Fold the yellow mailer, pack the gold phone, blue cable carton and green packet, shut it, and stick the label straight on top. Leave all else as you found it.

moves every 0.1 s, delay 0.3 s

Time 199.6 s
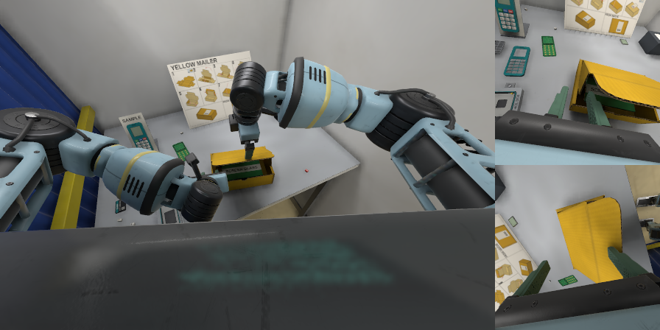C553 R501595346494595529517530406109e578552313 L470616326487565575598499518042e408554302

L478491536482500496510e476479482
L487495545484500496500e493487494
L493497550486500497509e506492504
L498501550487501498500e517497513
L502504550488501498509
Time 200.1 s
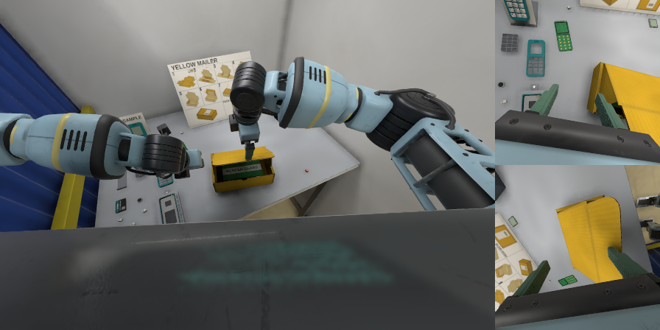C553 R501595346494596529517530406109e578552313 L454611334492587549598498519070e387541290

L507508547489500498500
L511510544489500498500
L516514538490500499500
L519517531491500499500
L522521524491501499500
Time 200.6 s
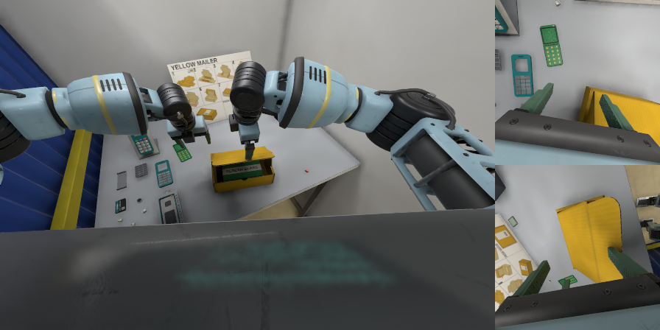C553 R501595346495595529517530406109e578552313 L456613361497596527598498518088e398541297

L527526514491501499500
L532530506491500500500
L529528498492500500500
L523522493494500500500
L512513494
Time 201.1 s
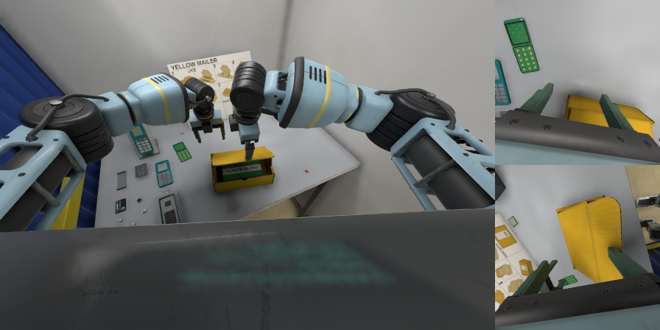C553 R501595346495595529517530406109e578552313 L468624375500600508598498518088e424551307

hold
hold
L500501500
hold
R500501500 L501501499
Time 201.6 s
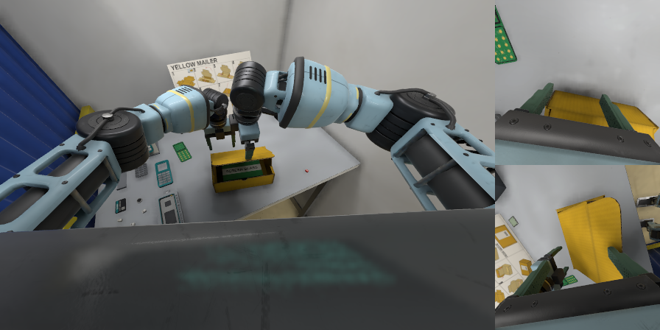C553 R501595346494595529517530406109e578552313 L477632373500600501598500518088e439558307

R501509496 L503503493499500500500
R502519491 L505506486
R503528485e507512497 L505507486
R504535481 L503504490
R504538482 L501501495
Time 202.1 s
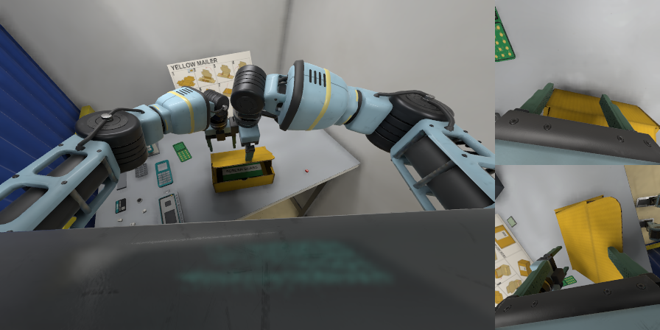C553 R501598345494595529517530406109e579553313 L478633371500600500598500518088e438559307

R503541484
R503539488
R502537491
R500530496
R499522501501499500500
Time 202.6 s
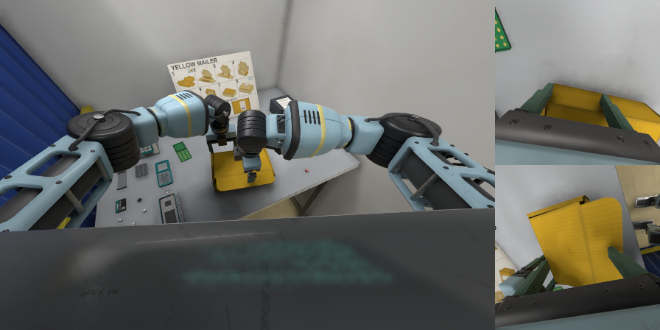C553 R503618336494595529517530406109e582562311 L479634367500600500598500518088e434559307

R498517506504499501500
R498517509506500501500
R500512498 L500501500
R503506483
R505503479e507502498
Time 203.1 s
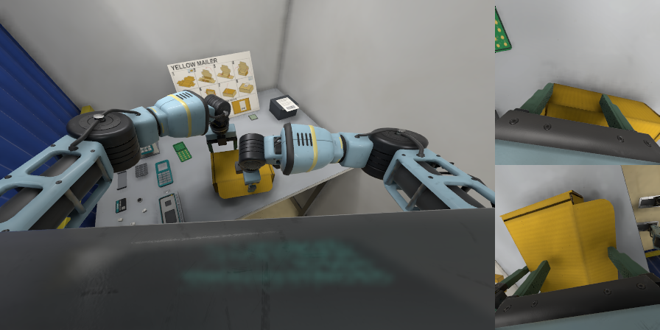C553 R503631337494594532518533407109e582570309 L479634367500600500598500518088e434559308

R504501483502500501500
R502499493
R500500503
R498501510
R497501513499500500500
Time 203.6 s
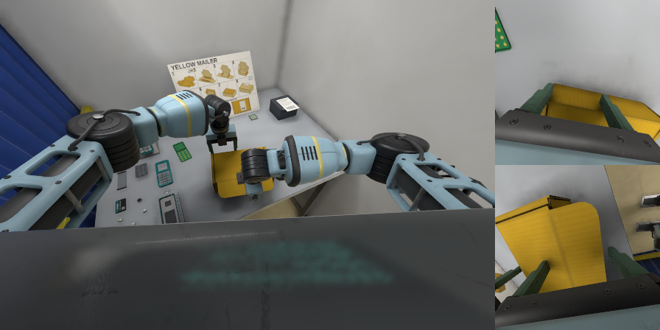C553 R504633329493593536517536408110e584572307 L479634367500600500598500518088e434559307

R498499513501500500500
R498497511504500501500
R497497510505500501500
R497496512
R497496514
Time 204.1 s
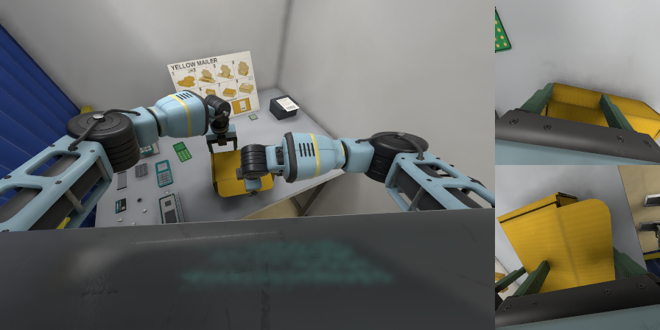C553 R503633334493593537517537409110e583572308 L479634367500600500598500518088e434559307

R497495515499501500500
R497494516495501499500
R498493517492502499500
R498494518490502498500 L508501492497503499500
R498496517488503498494
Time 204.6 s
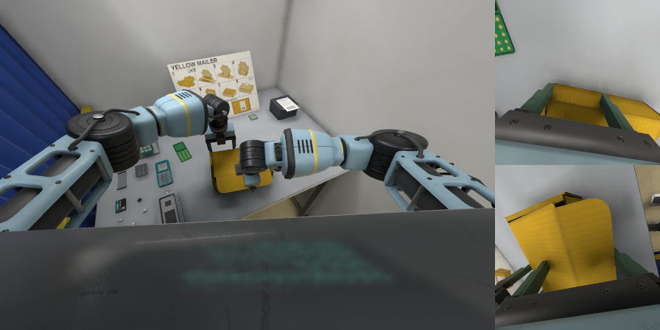C553 R502631338492592538518539410110e582571308 L477634369499600502598500520087e434559307

R499498517488503498500
R499501517489503498490
R499504516491502498490
R499509513493502498490
R499507509496502500490
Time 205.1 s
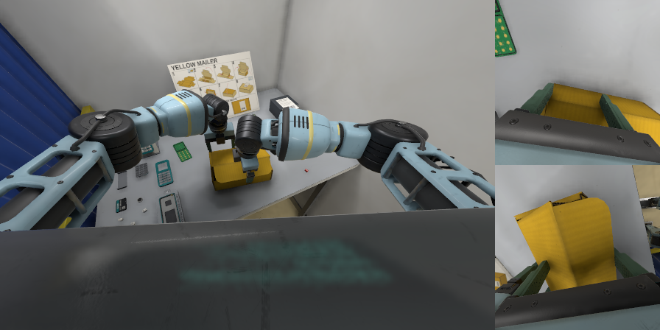C553 R501623343494596526519527406108e579566311 L476634370499600502598501521087e435559308

R499507507498502500490
R500506505498501500490
R501506501496501499490
hold
hold
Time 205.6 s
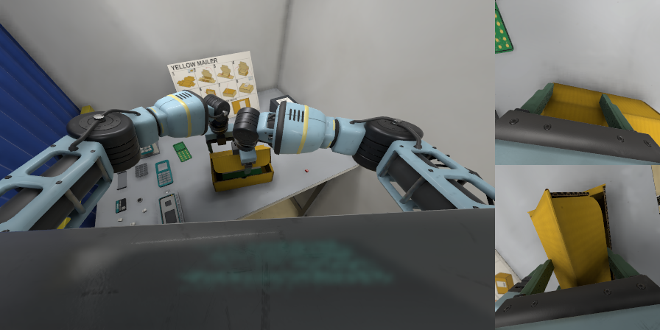C553 R500623349495596527518528406092e576565311 L478634368500600501598500519087e434559307

R501507497495501500490
R502507497495501500495
R502507496496500499504
R502505497 L501500499
R501504498497501500497
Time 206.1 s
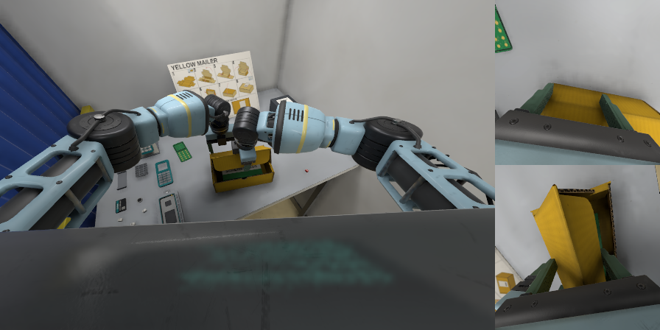C553 R500623350495596527518528406080e576565311 L478634367500600500598500518087e434559307

hold
hold
R500500500500500500500 L500500500500500500500
hold
hold
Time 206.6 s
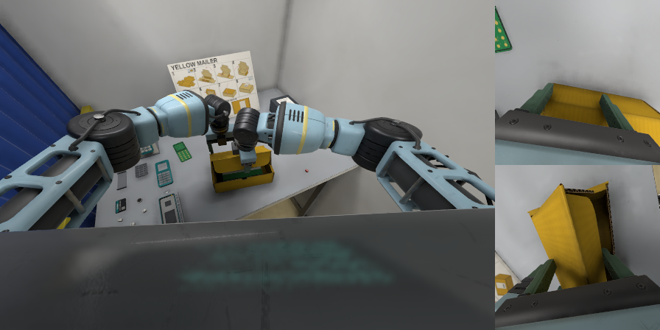C553 R500624349495596526517527405084e576566311 L478634367500600500598500518087e434559307

hold
hold
R502503496497501499500
R503505492495501499500
R503506490494500499500
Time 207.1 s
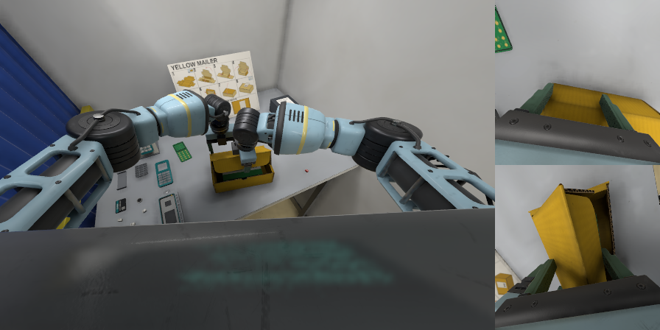C553 R500624349495596527518527405083e576566311 L479634367500600500598500518088e434559307

R502507490492500498500
R502508492489500498500
R501508494488500498500
R501507496491500498500
hold
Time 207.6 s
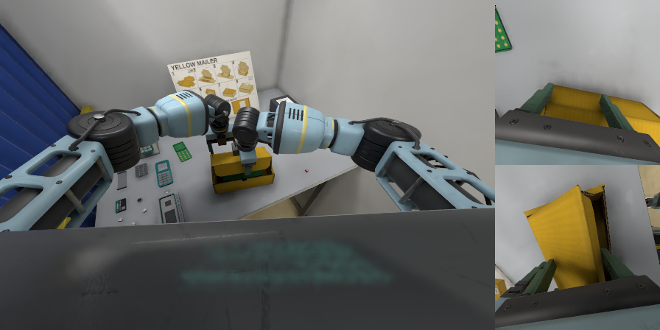C553 R501624346496598519517520404084e576566311 L478634367500600500598500518088e434559307

hold
R501506495495499499505
R502508490492499498514
R503510488493499499500
R503509488495499499503
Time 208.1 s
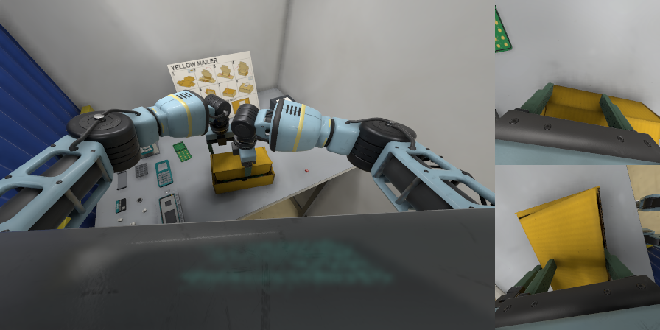C553 R501625345498599511518511402086e574566311 L478634367500600500598500518088e434559307

R503510488
R502511490
R501511493
R501510496
hold
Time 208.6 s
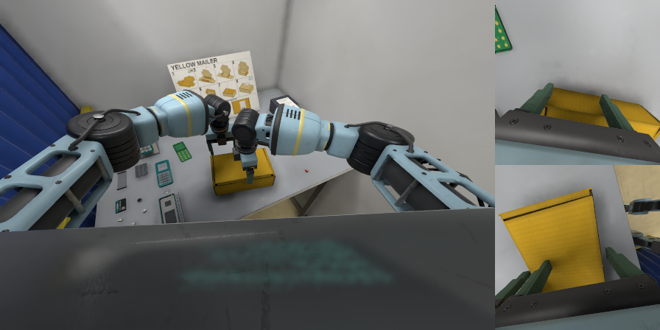C553 R502629340499600504519504402102e574568310 L478634367500600500598500518088e434559307

hold
R501490497 L498496504500499500500
R501476496 L497489507500498500500
R500478498 L498474506
R500492498 L499466503
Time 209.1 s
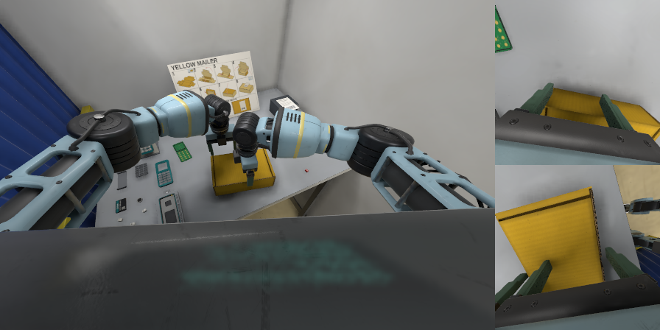C553 R502630339499600504519504402101e575569310 L478634367500600500598500518088e434559307

L500476501
L500492500
hold
hold
B500500501
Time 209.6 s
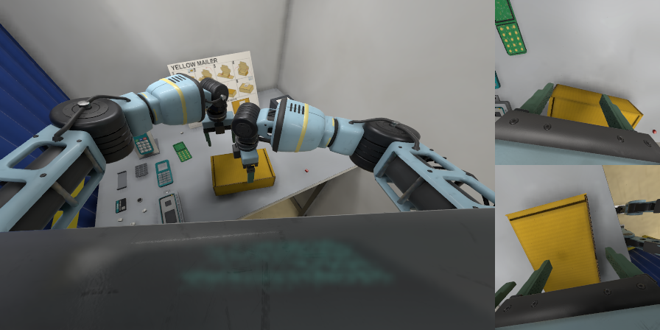C553 R503623338500600503519503402101e575566311 L478622369500600500598500520088e433553308

B499497509
B499493524
B498488540
B498484553
B498481562
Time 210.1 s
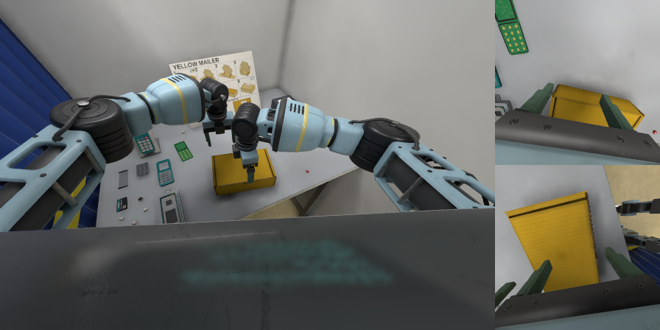C553 R503623338500600503519503402101e576566310 L478622369500600500598500520088e434553309

B497480566
B497480566
B498482560
B498486548
B499490534
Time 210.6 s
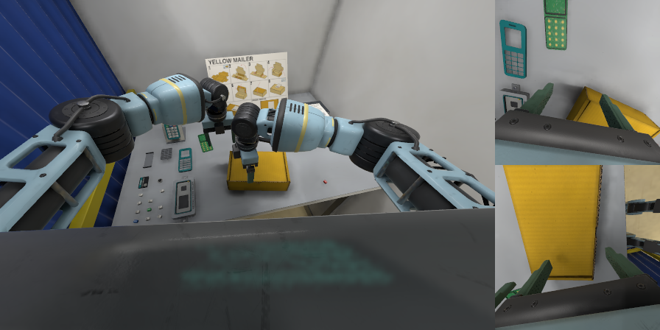C553 R503623338500600503519503402101e576566309 L477622369500600500598500520088e434553310

B499495518
hold
hold
hold
hold
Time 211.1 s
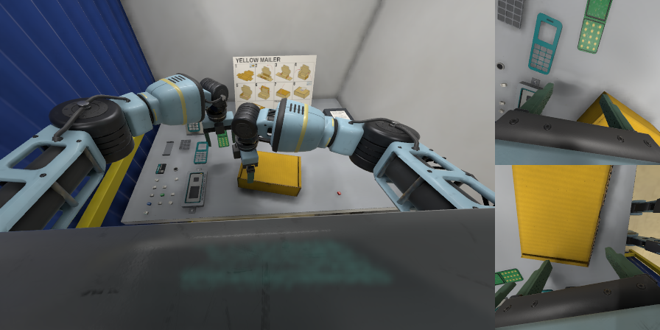C553 R502623338500600503519503402101e575566311 L477622369500600500598500520088e433553308

R503499502501500500493
R515496508505501500500
R530492517510501501490
R543490524515501502500
R550490527517502502490
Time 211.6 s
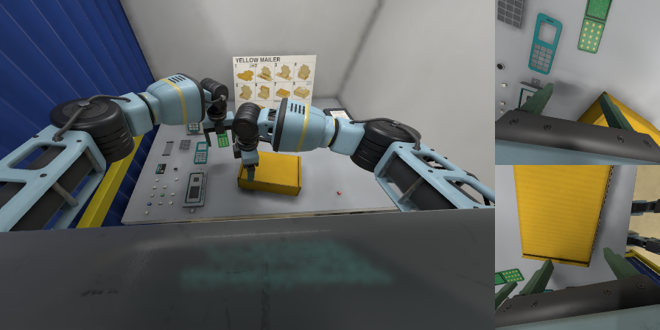C553 R504623339500600504519504402094e576566311 L478622369500600500598500520088e433553308

R553491528518502502500
R553493527518502502489
R553496526517502502500
R554498527517502502491e543496473
R554499526517501502500
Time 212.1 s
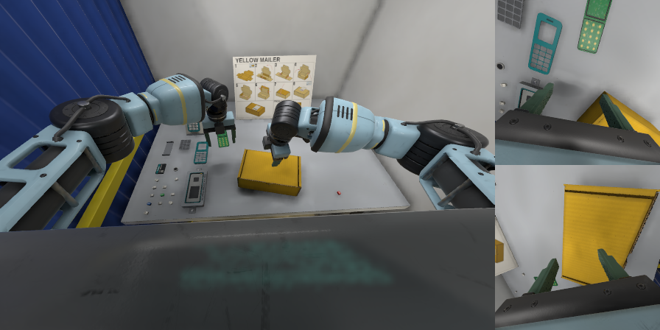C553 R529618352497594534516534407068e599563305 L478622369500600500598500520088e433553308

R553501526517501502490
R553503526517502502500
R554504526517502502490
R554505526517501503500
R554506526517501503496
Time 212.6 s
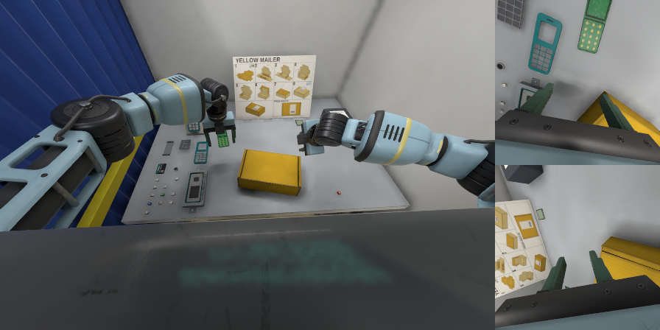C553 R559617367496578562511562423045e621563290 L478623370500600500598500520088e433553308

R553507526517502503500
R552509526517502503500e508511484
R553510527518501502500e503517487
R550510526517501502500
R540508521513501502500
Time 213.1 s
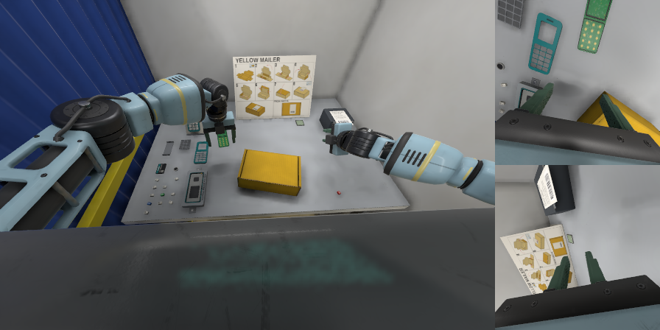C553 R589620381495554584506584446031e633566275 L478622370500600500598500520088e433553308

R529508516510501502500
R524506514509501502500
R523506514508501502500
R522505513508501501500
R520505511507500501500
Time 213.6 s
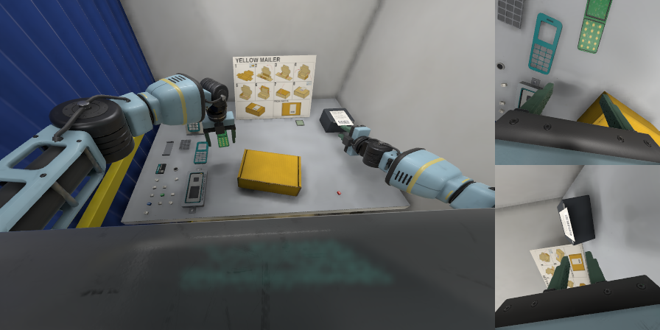C553 R611624392495531595503595469031e631578270 L478622369500600500598500520088e433553308

R518506509506501501500
R512504505
hold
hold
hold
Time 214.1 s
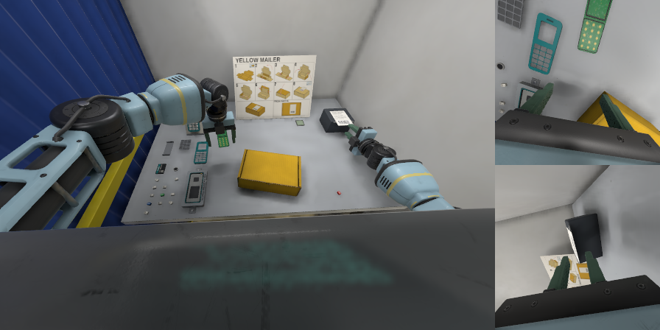C553 R622628398495520598501598480031e618596269 L478622369500600500598500520088e433553308

R500499513501499500500
R500499525
R498501526
R498501520
R498501511500500500500
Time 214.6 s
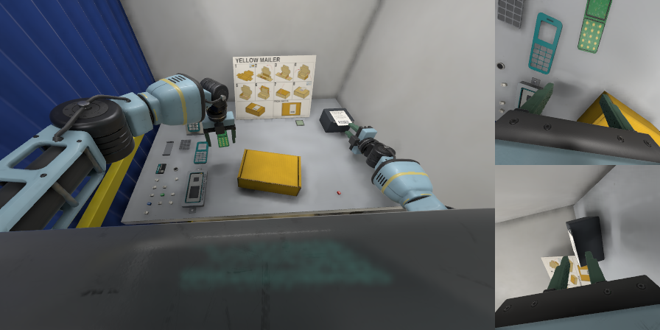C553 R623628402494519598501598481031e614598272 L477622369500600500598500520088e433553308

hold
hold
R501500500500500500470
hold
hold
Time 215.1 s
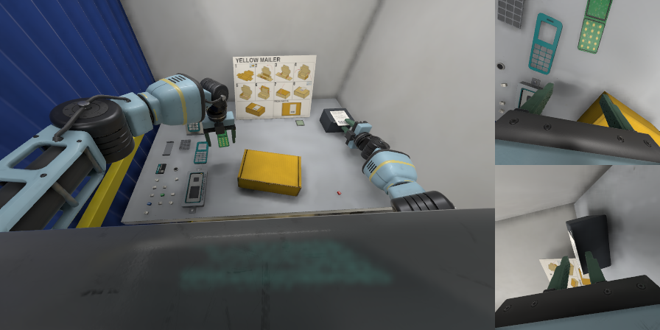C553 R622628408494519598501598481031e605596283 L478622369500600500598500520088e433553308

hold
hold
hold
R500499499 L511498498501493497486
R500494497498500500500 L523495494502485495466
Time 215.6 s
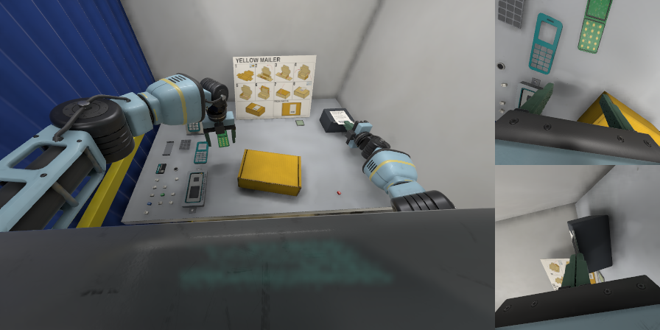C553 R622627409494518598501598482000e605596284 L478622369500600500598500520088e433553308

R500484494 L530493492502480493500
R501477491499500500500 L534492490501477491463
R501472488 L536492490500475491500
R498470484 L537493491500475491472
R485479478500501500500 L536493491499476490500
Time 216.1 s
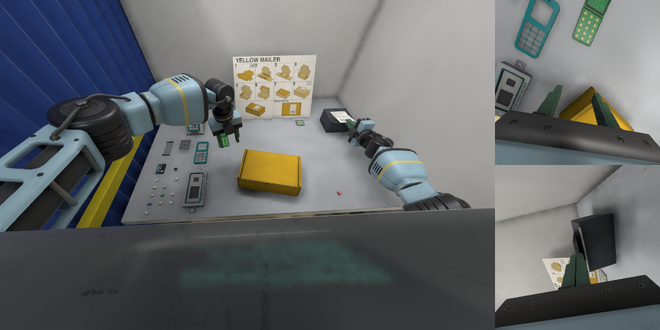C553 R622622407494519598501598481000e611594280 L488620367508600503590492542049e433552308

R470490473499502500500 L535493490498477490480
R460495470499503500500 L535494490498477490500
R457494468499503500500 L535493490497477490500
R455495467499503500500 L536493490496477489500
R454494468499503500500 L536493491496477489500
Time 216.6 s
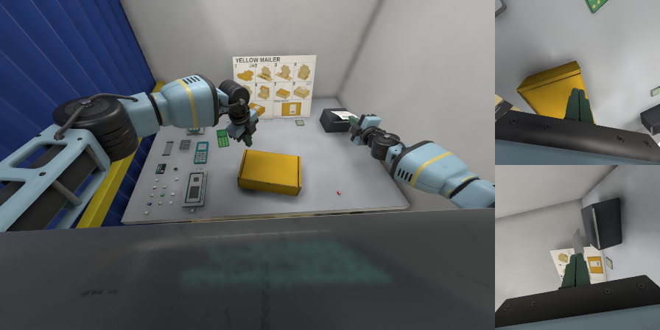C553 R614611396497520598501598480000e630578271 L507616361523597508559480578000e435552308

R453496468500503500500 L530495492496480490500
R453496468500503500500 L522496494497485492500
R453497469500503499500 L512498496498492496500
R453498469500503499500 L504499499
R453499468501503500500
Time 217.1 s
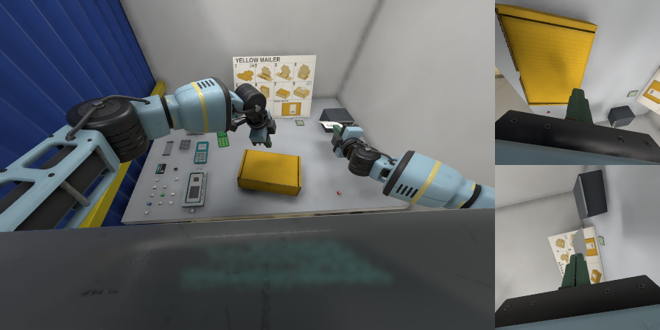C553 R589608378503521598499598479000e634575267 L525613356536592513519479596000e440552308

R454500468501503500500
R454502468501503500500e476525512 L500500500
R454503468500504500500e471527513
R454504468500504500500e466530511
R455505468501503500500e462531509
